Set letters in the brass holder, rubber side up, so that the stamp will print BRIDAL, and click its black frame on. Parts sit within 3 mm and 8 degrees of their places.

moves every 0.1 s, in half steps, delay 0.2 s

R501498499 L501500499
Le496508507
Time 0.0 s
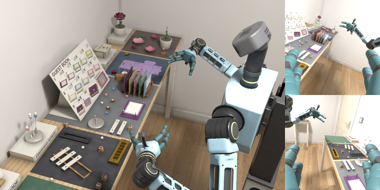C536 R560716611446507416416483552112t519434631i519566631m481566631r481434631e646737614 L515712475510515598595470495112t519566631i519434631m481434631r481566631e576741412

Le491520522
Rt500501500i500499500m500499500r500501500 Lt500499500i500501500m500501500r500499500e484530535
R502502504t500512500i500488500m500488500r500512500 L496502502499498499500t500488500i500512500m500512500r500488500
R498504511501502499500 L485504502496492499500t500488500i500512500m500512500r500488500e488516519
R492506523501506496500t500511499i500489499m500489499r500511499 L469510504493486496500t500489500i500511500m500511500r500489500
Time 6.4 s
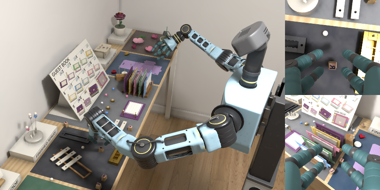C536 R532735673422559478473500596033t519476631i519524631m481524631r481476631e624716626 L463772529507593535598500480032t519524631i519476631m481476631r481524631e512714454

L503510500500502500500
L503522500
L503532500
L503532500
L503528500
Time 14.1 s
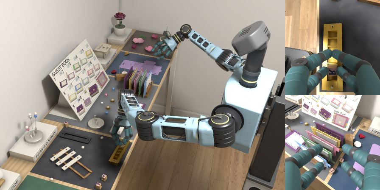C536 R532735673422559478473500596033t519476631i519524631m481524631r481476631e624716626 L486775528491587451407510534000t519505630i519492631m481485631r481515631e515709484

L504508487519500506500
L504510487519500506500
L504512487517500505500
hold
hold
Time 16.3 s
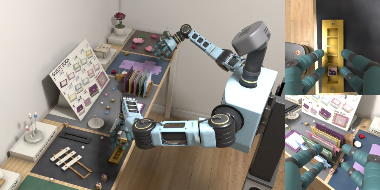C536 R532735673422559478473500596033t519476631i519524631m481524631r481476631e624716626 L486777526487592463406501535029t519522631i519478631m481478631r481522631e512709474

L486448468499534501500
L477452446497558503500
L469464428494576503500
L464476421493588505500
L463486419495592506500
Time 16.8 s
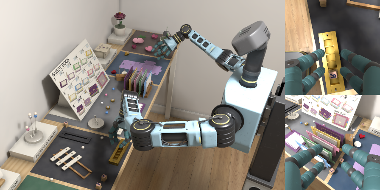C536 R532735673422559478473500596033t519476631i519524631m481524631r481476631e624716626 L483768520476591467420500559027t519522631i519479631m481478631r481522631e509704463

L466492422496594507500
L469496425496594507500
L470498423497596506500
L470500423499596507500
L472500422499592507500
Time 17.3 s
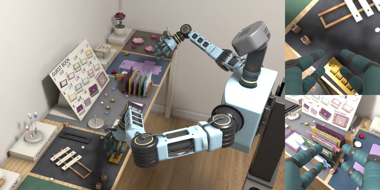C536 R532735673422559478473500596033t519476631i519524631m481524631r481476631e624716626 L475767504456589488475500597027t519522631i519479631m481478631r481522631e512699438

L473502423502588507500
L475504427502578507500
L476508432503568506500
L479516443502552504500
L487524461502536504500
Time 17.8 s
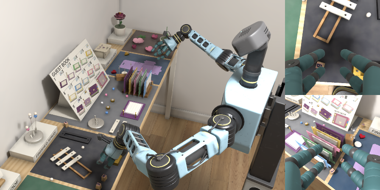C536 R532735673422559478473500596033t519476631i519524631m481524631r481476631e624716626 L469767490454587517535500594027t519522631i519479631m481478631r481522631e526696414

L493526478
L498518490
L501508496500502500500
hold
hold
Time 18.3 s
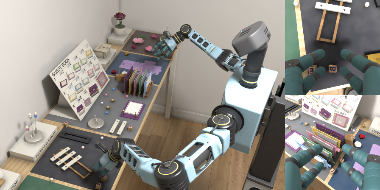C536 R532735673422559478473500596033t519476631i519524631m481524631r481476631e624716626 L467771485455586525549500587027t519522631i519479631m481478631r481522631e530696411

hold
L501510501
L501522501
L501532501
L501534501
L503528500
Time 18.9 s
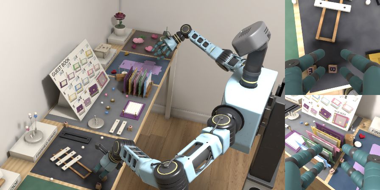C536 R532735673422559478473500596033t519476631i519524631m481524631r481476631e624716626 L467775485456586525549500587027t519522631i519479631m481478631r481522631e529697411

L503522500
L501512499
hold
hold
hold
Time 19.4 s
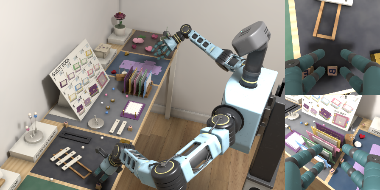C536 R532735673422559478473500596033t519476631i519524631m481524631r481476631e624716626 L467779485456586525549500587027t519522631i519479631m481478631r481522631e528698413

Lt500495500i500505500m500506500r500495500
hold
Lt500494500i500505500m500506500r500495500
Lt500494500i500505500m500506500r500495500
Lt500494500i500505500m500506500r500495500
Lt500494500i500505500m500501500r500499500
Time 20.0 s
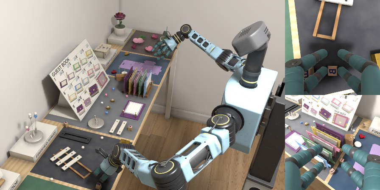C536 R532735673422559478473500596033t519476631i519524631m481524631r481476631e624716626 L467779485456586525549500587014t519515631i519484631m481485631r481517631e528698413

Lt500494500i500505500
Lt500494500i500505500
Lt500495500i500505500m500501499
Li500505500
L501496499500502500500t500498499i500502499m500504499r500496499
